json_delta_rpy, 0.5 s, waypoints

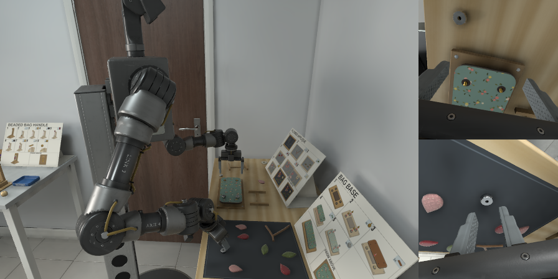R 261 -299 45, 43 11 -90, -27 96 -1, 33. L 503 170 66, -3 -6 -100, 91 -42 0, 110. Base. Camera -8 -965 714, 30 89 -34, 94 -33 -2

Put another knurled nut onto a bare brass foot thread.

{"right": {"position": {"x": 3.8, "y": 1.4, "z": -28.0}, "rotation": {"roll": 0.4, "pitch": 0.2, "yaw": 0.0}}}
